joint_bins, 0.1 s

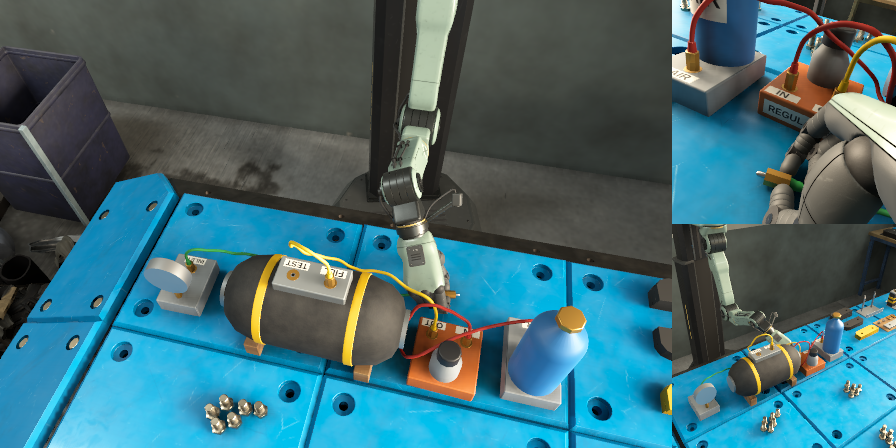R joints 15 13 104 24 -78 5, 658 -22 797, 10 41 -91, 99 -15 4, 2, tips 23 40 127, 25 69 130, 8 52 80, -14 49 71. Torso joints 545. Base. Camera 1201 -238 1790, -60 -1 -80, 2 100 -3

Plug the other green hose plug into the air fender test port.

128 128 130 128 126 129 0 128 129 127 129 127 127 128 128 128 128 128 128 128 128 128 128
